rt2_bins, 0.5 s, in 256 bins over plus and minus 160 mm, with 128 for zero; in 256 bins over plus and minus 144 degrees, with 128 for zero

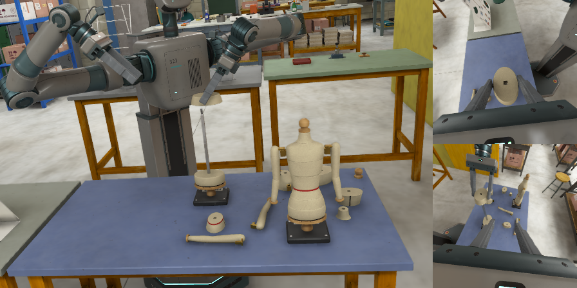R 453 -408 518, 43 51 -74, 77 -64 0, 59. L 474 -167 398, -41 -42 -81, -72 70 0, 72. Base. Camera 1614 -990 759, -75 56 -36, 62 77 -10

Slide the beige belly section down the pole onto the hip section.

0 128 128 128 128 128 128 138 124 122 126 128 128 128 133 128 128 128
